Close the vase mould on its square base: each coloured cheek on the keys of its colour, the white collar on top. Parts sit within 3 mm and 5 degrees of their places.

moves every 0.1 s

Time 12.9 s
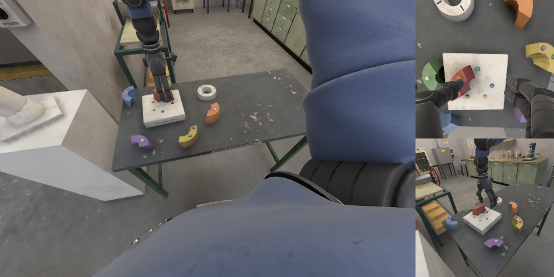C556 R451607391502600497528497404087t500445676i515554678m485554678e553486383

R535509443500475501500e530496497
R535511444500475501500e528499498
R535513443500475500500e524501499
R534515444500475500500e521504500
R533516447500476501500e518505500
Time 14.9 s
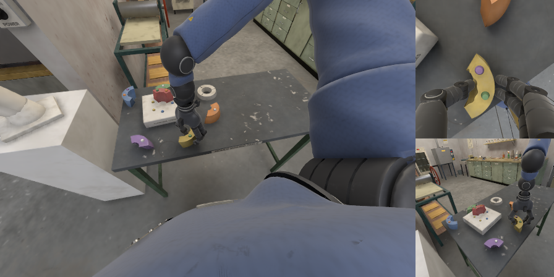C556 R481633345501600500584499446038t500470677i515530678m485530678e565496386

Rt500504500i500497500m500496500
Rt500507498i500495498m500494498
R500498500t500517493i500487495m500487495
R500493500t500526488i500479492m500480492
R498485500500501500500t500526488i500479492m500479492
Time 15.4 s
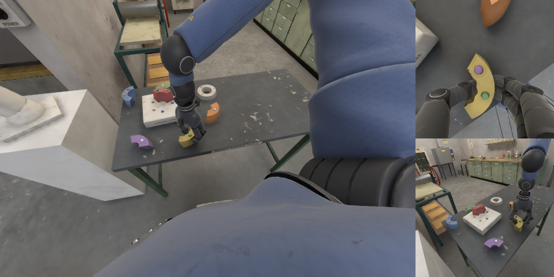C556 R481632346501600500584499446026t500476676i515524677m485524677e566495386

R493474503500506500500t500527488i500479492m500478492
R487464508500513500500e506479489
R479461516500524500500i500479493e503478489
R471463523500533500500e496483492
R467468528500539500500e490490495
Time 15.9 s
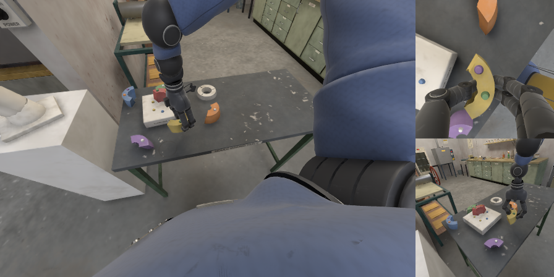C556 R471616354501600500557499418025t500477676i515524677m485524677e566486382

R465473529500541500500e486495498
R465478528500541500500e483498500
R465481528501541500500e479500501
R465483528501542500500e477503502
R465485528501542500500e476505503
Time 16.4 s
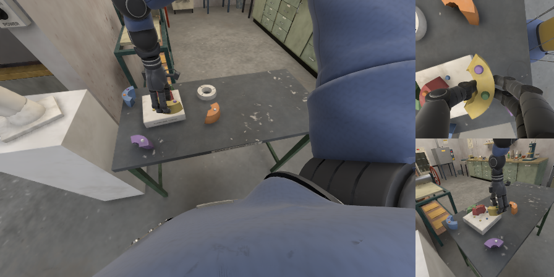C556 R453606370501600499483499401025t500477676i515524677m485524677e556484382

R465488529501542500500e474507503
R464490529501542500500e472509503
R464491529501542500500e468498497
R464492528501541500500e466494494
R466495526501540499500e467503498
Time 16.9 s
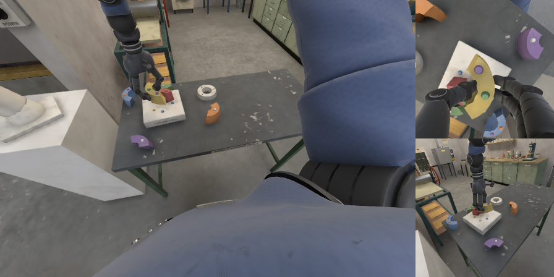C556 R434602386501600499420500440025t500477676i515524677m485524677e540484381

R470499525501536499500e471514503
R477503518501527500500e478515504
R486505511502517500500e486512503
R494503504502508500500e493507502
Re497503501
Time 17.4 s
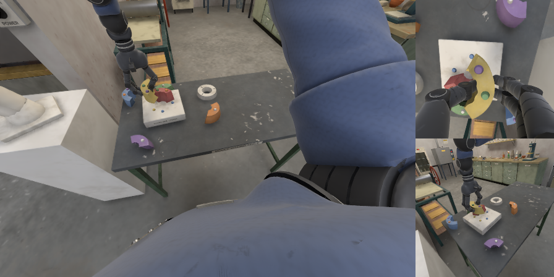C556 R426604393502600500404502473025t500477676i515524678m485524677e530489382

hold
hold
R498505499500500500500
R497514499499501500500
R498523499
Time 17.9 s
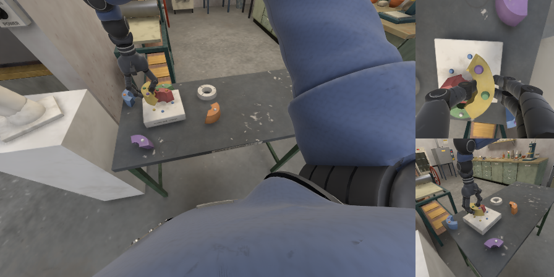C556 R425609393501600499404501473025t500477676i515524677m485524677e529492383

R499526499500501500500e494518507
R500523498e494515505
R499515498e496511504
R500509498e497509503
R500506499e497507502
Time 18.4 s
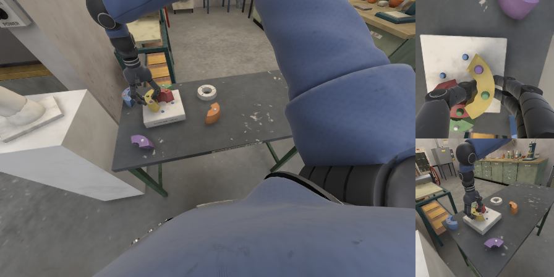C556 R425620393501600499403501474025t500477676i515524677m485524677e528498386

R500505499e498507502
R500503499e497504501
R500500499e497504501
Re498503501
hold
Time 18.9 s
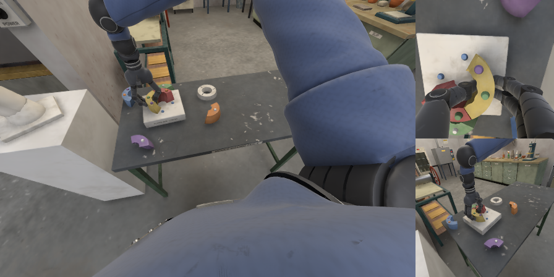C556 R425622393501600499403501474025t500477676i515524678m485524677e528500386

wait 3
R499500499t500514495i500489497m500489497
Rt500501500i500499500m500499500
R500500498t500498500i500501500m500501500
Rt500497500i500503500m500503500
R500499499t500497500i500504500m500504500
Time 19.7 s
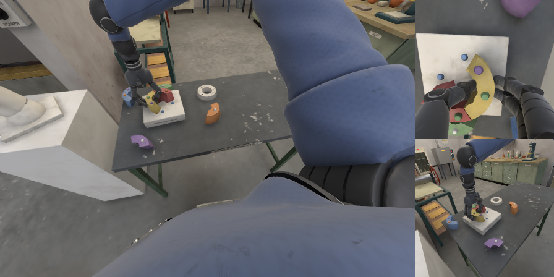C556 R425622394501600499403501474031t500473676i515526678m485527678e527500387

R499496499t500492500i500508500m500508500
R499487499t500483500i500515500m500516500
R498478500t500477500i500522500m500522500
R490469505500501500500t500479500i500521500m500520500
R478467511500502500500e479485489
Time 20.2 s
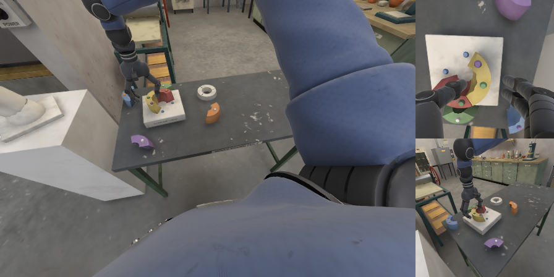C556 R422612395501600499403501475080t500448676i515550678m485550678e527496385

R459478520500503499500
R445493527501503499500
R440507531501504500500
R441515532501504501500e434525484
R445521530501504501500
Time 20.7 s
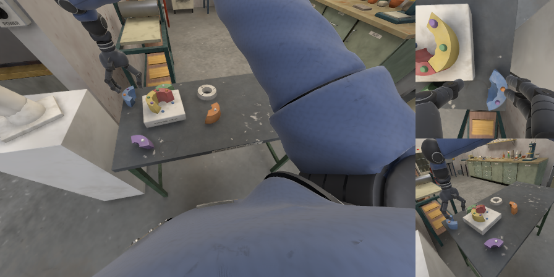C556 R395612411502600498402501481086t500445676i515554678m485553678e499500377

R451523526502503501500
R465523518502502501500
R479519510
R492510504502501500500
R498503500
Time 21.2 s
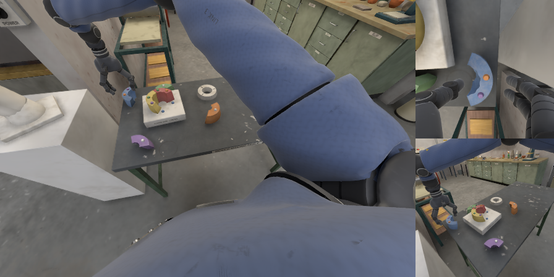C556 R381621418502600499401501484086t500445676i515554678m485553678e479512371

hold
hold
hold
hold
R501500499
hold
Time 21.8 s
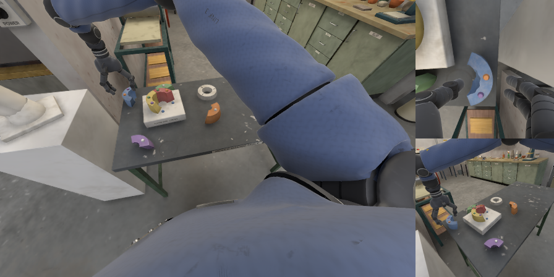C556 R382622419501600500401501484086t500445676i515554678m485553678e479512371

hold
hold
R499505499t500509500i500492500m500491500
R499512499500500501500t500513500i500488500m500488500
R499519499t500512500i500488500m500488500
R500522499t500512500i500488500m500488500
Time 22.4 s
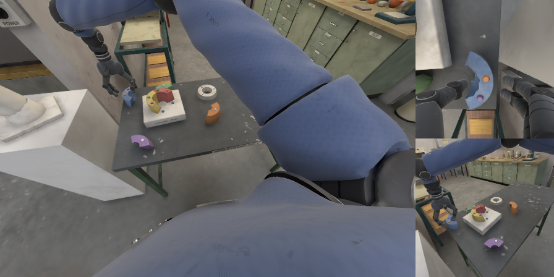C556 R381626419500600500401500484066t500456676i515544678m485543678e479516372

R500520498t500512500i500488500m500488500
R500513499t500511500i500488500m500488500
R500506499t500512500i500488500m500488500
Rt500512500i500488500m500488500
Rt500507500i500492500m500493500
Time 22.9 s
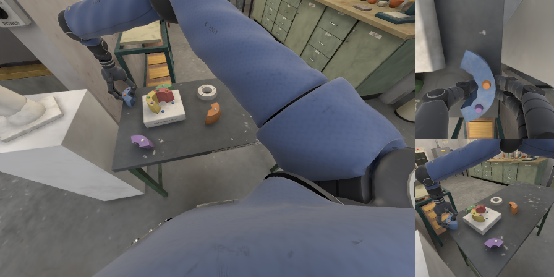C556 R381633419500600500401500484031t500474676i515527678m485527678e479520373

Rt500505498i500495498m500495498
R500498498t500515493i500489495m500488495
R500493498t500525488i500481492m500480492
R500484499t500525488i500481492m500480492e495492495
R502472498500498500500t500526489i500480493m500479493
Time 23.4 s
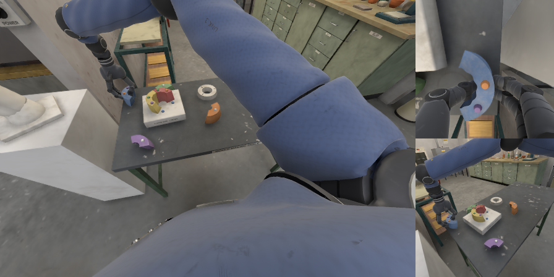C556 R381630418500600500401500484025t500477675i515524677m485524677e479518372

R506461496500494500500i500480493
R514449494501487500500
R522444491500478500500m500479492
R530450487500470500500e531454499
R535461484500464500500e535456499
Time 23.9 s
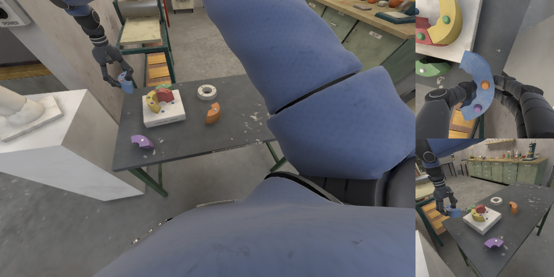C556 R392606414500600501414500449025t500477675i515524677m485524678e491497372

R539470483500461500500e537460500
R540477483499459500500e537464499
R541484482499458499500e535468497
R541489481500458499500e534472496
R541492482500458500500e534473495
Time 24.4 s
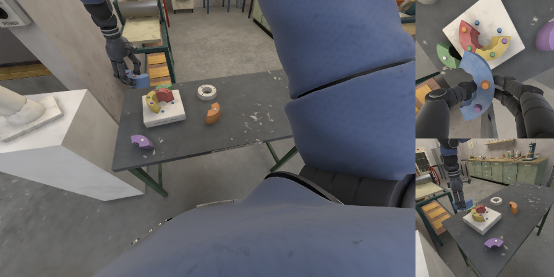C556 R413598405500600501472501404025t500477675i515524677m485524678e513477371

R541494482500458500500e533475494
R541497482500458500500e530477493
R540499481500458499500e528479493
R541502481500459499500e533490501
R540503482500459500500e535496504
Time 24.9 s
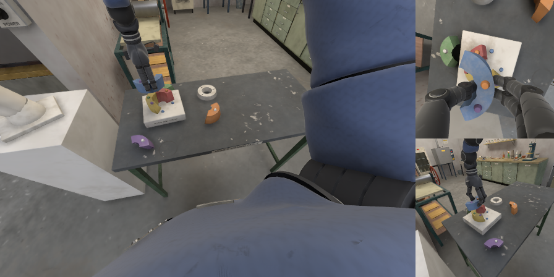C556 R435599396500600501546501411025t500477675i515524677m485524677e531465368

R539506484500461500500e535502507
R534505485500465500500e531506508
R525506487500474499500
R515504491500483499500
R506501495
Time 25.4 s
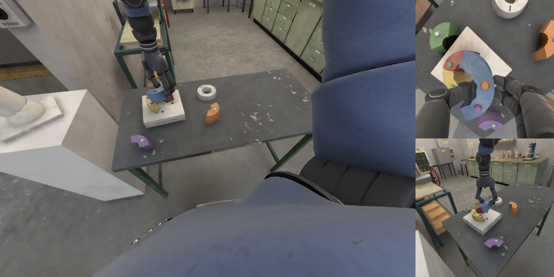C556 R449603390500600501583500444025t500477675i515524677m485524678e545465370

R501499498500498500500
hold
hold
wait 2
R499496498
R498496498
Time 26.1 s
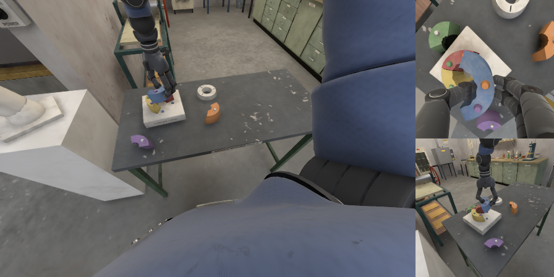C556 R449604390500600500583500444025t500477675i515524677m485524677e545466370

hold
hold
hold
R501505499501500501500
R503515498502500503500
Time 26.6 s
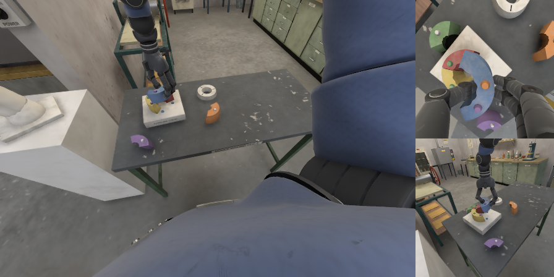C556 R449604390500600501583501444025t500477675i515524677m485524677e546466371

R503525498502500503500e509529520
R502528499e506535523
R501525499501501501500
R499517498
R499510498501500500500
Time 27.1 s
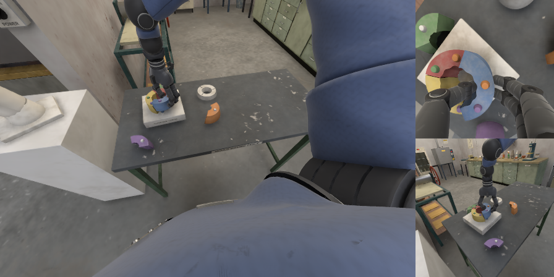C556 R450618389497600503582504444025t500477675i515524677m485524677e548478378

R500506498
R500505499
R500504499
hold
R499498498
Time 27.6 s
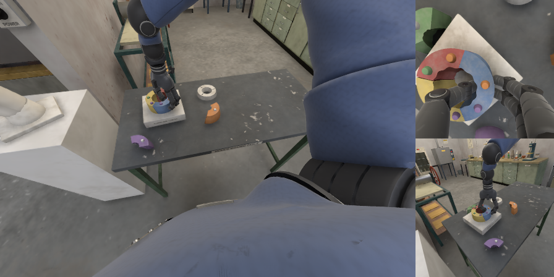C556 R450622390497600503583504444025t500477675i515524677m485524677e547481380

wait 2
R500499499t500519492i500485495m500483494
R500500499t500507498i500495499m500494499
Rt500499500i500501500m500501500
Rt500498500i500502500m500502500
R499499499t500497500i500503500m500503500
R499496499t500497500i500504500m500504500
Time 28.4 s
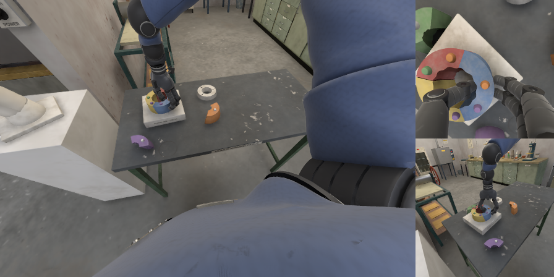C556 R450622390497600503583504444032t500473676i515527677m485527678e547481380

R499488498t500489500i500510500m500510500
R500479499500501500500
R499469502500508500500e505486492
R497464507500517499500e503486491
R494469512499529499500e500494496
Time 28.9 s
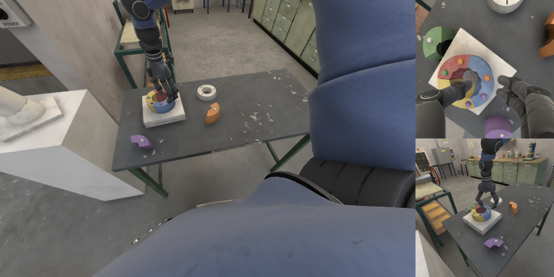C556 R449609392498600504572504431051t500463676i515536677m485536678e549475377

R492480516499539499500t500499501i500501501e497505503
R492489518499544499500e494511507
R492494518499545500500e493513508
R493496518500545500500
R493497517500545499500
